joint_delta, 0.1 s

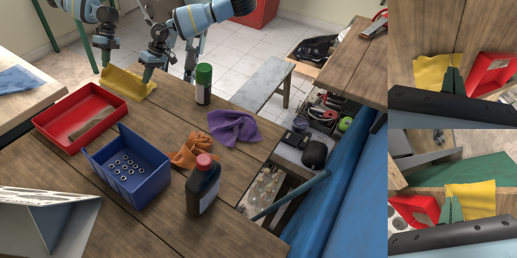R joints 107 31 -95 118 -131 85 14, 496 -91 65, 48 1 -88, -86 22 -46, 2. L joints 128 42 -118 114 65 -47 158, 535 141 72, 41 -26 -88, 86 -21 46, 1. Torso joints 404. Base. Camera 1253 670 750, -60 -26 -75, -39 92 -1

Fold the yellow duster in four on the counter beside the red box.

R490492476537432527546498 L444541539558377471557499 T498 B500500500
